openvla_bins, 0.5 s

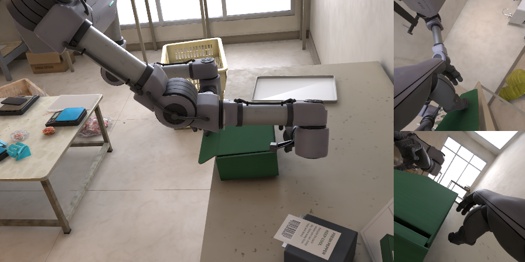R 256 19 1104, 5 44 89, -2 -89 45, 55, tips 15 12 125, 24 81 125, 5 82 125, -11 40 66, -27 38 60. L 16 -4 1151, 18 89 -41, 50 28 82, 42, tips 16 -20 124, 23 -78 125, 5 -78 125, -11 -40 66, -27 -38 60. Base. Camera 1512, -13 -83 -54

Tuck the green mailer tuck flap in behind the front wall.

125 134 134 128 128 128 146 128 128 128 128 128 128 128 128 128 128 128 128 128 128 128 128 149 142 128 128 128 152 128 131 128 128 128 128 128 128 128 128 128 128 128 128 128 128 128 128
